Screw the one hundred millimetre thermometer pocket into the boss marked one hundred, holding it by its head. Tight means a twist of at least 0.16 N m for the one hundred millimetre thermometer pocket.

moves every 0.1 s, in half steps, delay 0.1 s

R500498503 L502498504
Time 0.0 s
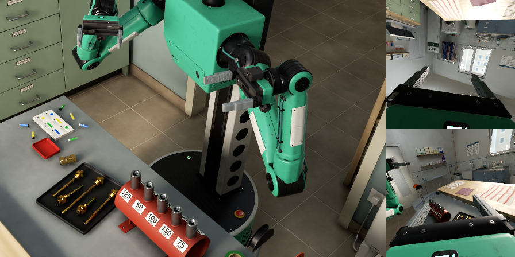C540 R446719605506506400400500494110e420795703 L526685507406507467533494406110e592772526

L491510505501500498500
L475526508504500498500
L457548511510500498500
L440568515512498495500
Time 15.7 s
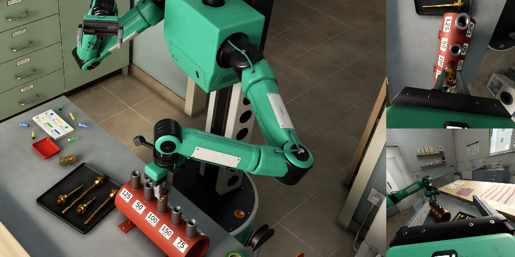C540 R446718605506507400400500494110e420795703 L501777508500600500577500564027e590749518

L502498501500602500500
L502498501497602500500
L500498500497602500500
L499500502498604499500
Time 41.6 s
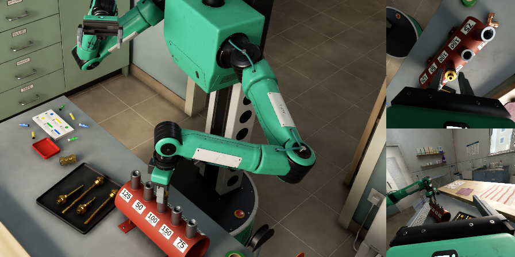C540 R446719605506507400400500494110e420795703 L501779507500600500483500401040e591747518

L500496503500396500500
L500496503499394502500
L502498504499394502500
L503498503500396500500
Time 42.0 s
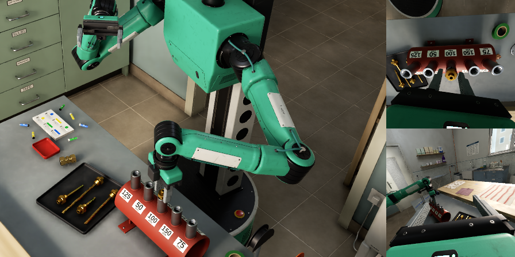C540 R446719605506507400400500494110e420795703 L501779508499600500559500419040e591747518

L502498501500394500500
L500498503500394500500
L500496503500396500500
L500496503500394500500
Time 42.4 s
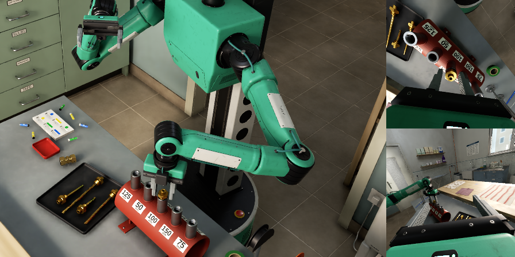C540 R446719605506507400400500494110e420795703 L501779508500600500599500487040e591748518

L500498503500396500500
L500498503500394500500
L500498503500400500500e496500499
L500498503500440500500
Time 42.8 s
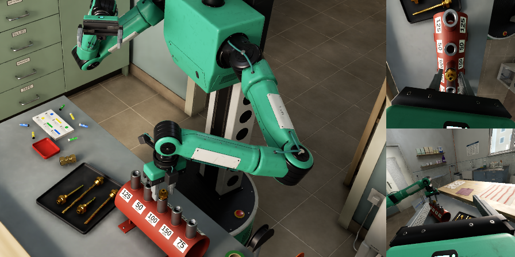C540 R446719605506507400400500494110e420795703 L501779508500600500578500562040e590749518

L502498504500480500500
L502498504
hold
hold
hold
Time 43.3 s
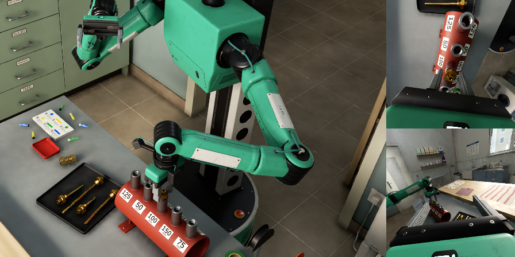C540 R446719605506507400400500494110e420795703 L501779508500600500566500575040e590749518

L500498503500500500482
hold
hold
hold
L500498503500524500494
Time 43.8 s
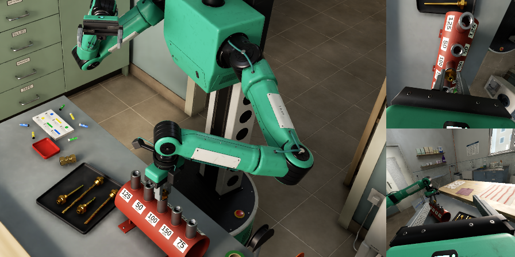C540 R446719605506507400400500494110e420795703 L501779508500600500566500575027e590749518

L500498503500568500500
L500498503500596500500
L500498503500604500500
L500498503500606500500
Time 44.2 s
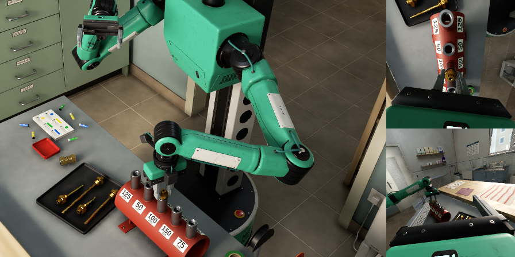C540 R446719605506507400400500494110e420795703 L501779508500600500592500540027e590748518

L499498502500604500500
L499498502500604500500
L499498502500606500500
L499498502498606499500
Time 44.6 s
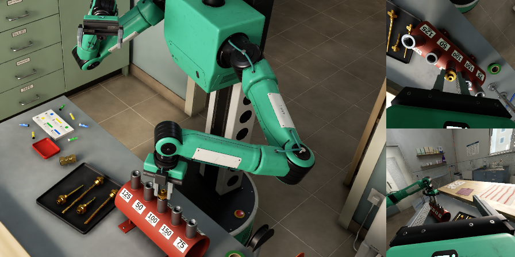C540 R446718605506507400400500494110e420795703 L501779508500600500592500462027e591748518

L499498502497606500500
L497498503499606502500
L497498503500606500500
L497498503500606500500
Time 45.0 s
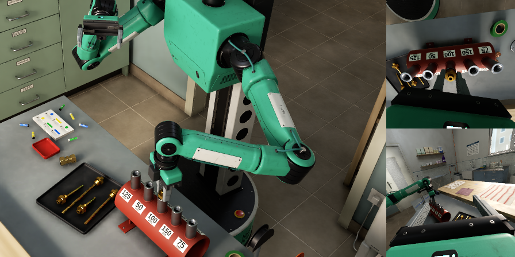C540 R446719605506507400400500494110e420795703 L501779508500600500537500407027e591748518

L497498503500606500500
L497498503499606502500
L496498505499606502500
L496498505500606500500
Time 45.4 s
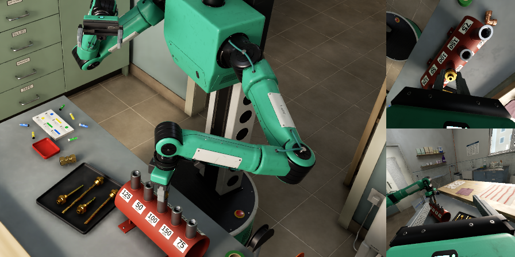C540 R446719605506507400400500494110e420795703 L501779507500600500458500409027e591747518

L498498506500606500500
L498498506499606502500e498494499
L498498506500606500500
L498498506500606500500
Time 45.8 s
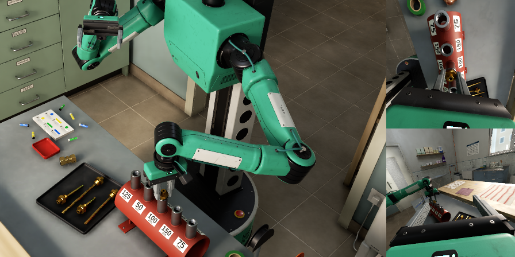C540 R446719605506507400400500494110e420795703 L501779507500600500406500467027e591746518

L498498506500606500500
L499498507500606500500
L499498507500606500500
L500498506500606500500
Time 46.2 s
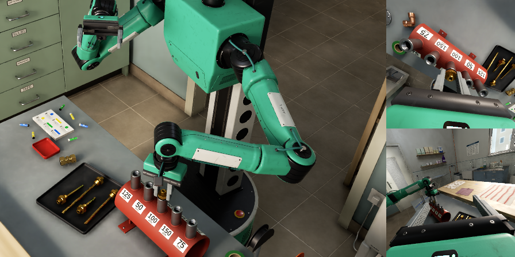C540 R446719605506507400400500494110e420795703 L501779507500600500411500546027e591746518

L500498506500606500500
L500498506498580499500
L500498506500538500500
L500498506500510500500
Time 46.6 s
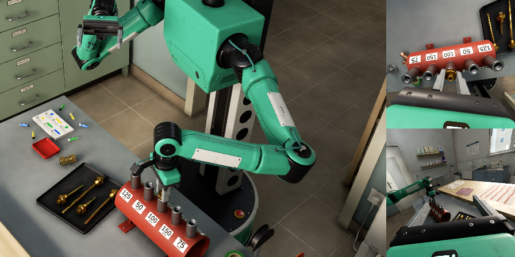C540 R446719605506507400400500494110e420795703 L501779507500600500464500593027e591746518

hold
hold
L500498506500500500513
hold
